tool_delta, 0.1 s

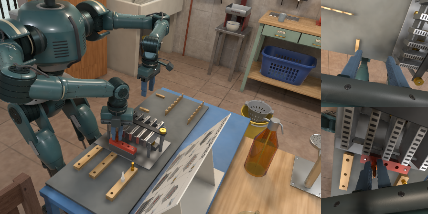R -97 667 775, 0 100 0, 100 0 2, 12. L 3 591 1000, 0 100 0, -48 0 -88, 50. Base. Camera 759, 6 56 83, 100 -10 0

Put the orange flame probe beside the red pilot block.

R500500508500500500488 L500500500
